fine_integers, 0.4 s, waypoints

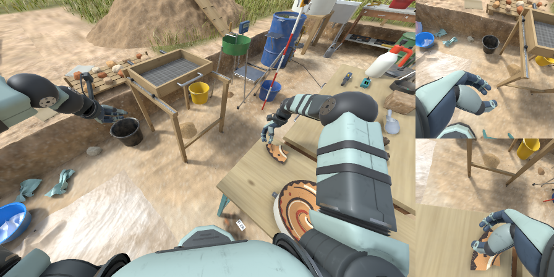R 527 -357 919, -62 12 -77, 78 8 -62, 32, tips 12 17 104, 20 61 105, 5 62 105, -9 34 55. L 585 292 1110, 47 -64 -61, -26 -76 60, 22, tips 12 -22 104, 20 -56 105, 5 -56 105, -9 -34 55. Base. Head -6 52. Camera 130 -7 1492, 61 -6 -79, -10 -99 0
52657,-35741,91923,-17442,-18173,4894,3169,1204,1734,10404,2014,6144,10500,542,6183,10502,-851,3405,5510,58463,29216,110968,23273,-1065,7148,2159,1240,-2204,10447,1966,-5638,10529,484,-5608,10477,-882,-3360,5542,0,0,0,-1032,9058

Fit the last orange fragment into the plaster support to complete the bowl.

55136,-38190,89008,-12703,-24396,7113,3151,1216,1712,10406,2011,6151,10497,539,6206,10499,-849,3394,5468,58506,29210,110954,23280,-1080,7159,2162,1233,-2203,10443,1968,-5633,10530,482,-5563,10475,-884,-3359,5551,-13,-3,3,-1005,9039
